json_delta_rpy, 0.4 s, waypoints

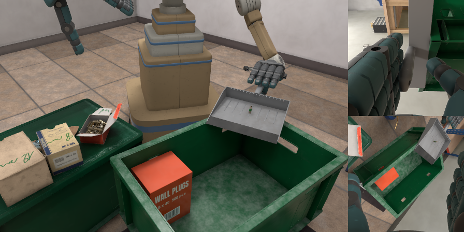R 528 -322 731, 2 61 -79, 8 79 61, 156, tips 0 -96 181, 43 93 184, 14 93 184, -14 93 184, -43 93 184. L 456 263 451, 76 -65 4, 4 -3 -100, 39, tips 0 49 180, 43 -15 196, 14 -15 196, -14 -15 196, -43 -15 196. Camera 1310 -290 931, -81 19 -55, 22 98 0

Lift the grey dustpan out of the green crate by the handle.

{"right": {"position": {"x": -0.1, "y": 0.1, "z": 0.1}, "thumb": {"thumb_x": 0.0, "thumb_y": 0.1, "thumb_z": 0.0}, "index": {"index_x": 0.0, "index_y": -0.1, "index_z": 0.1}, "middle": {"middle_x": 0.0, "middle_y": -0.1, "middle_z": 0.1}, "ring": {"ring_x": 0.0, "ring_y": -0.1, "ring_z": 0.1}, "little": {"little_x": 0.0, "little_y": -0.1, "little_z": 0.1}}, "left": {"position": {"x": 12.5, "y": -10.4, "z": -7.0}, "rotation": {"roll": -0.7, "pitch": -0.6, "yaw": 0.0}, "grip": 0.24, "thumb": {"thumb_x": 0.0, "thumb_y": 0.2, "thumb_z": -0.1}, "index": {"index_x": 0.0, "index_y": 1.5, "index_z": -0.6}, "middle": {"middle_x": 0.0, "middle_y": 0.3, "middle_z": 0.2}, "ring": {"ring_x": 0.0, "ring_y": 0.3, "ring_z": 0.2}, "little": {"little_x": 0.0, "little_y": 1.5, "little_z": -0.5}}}
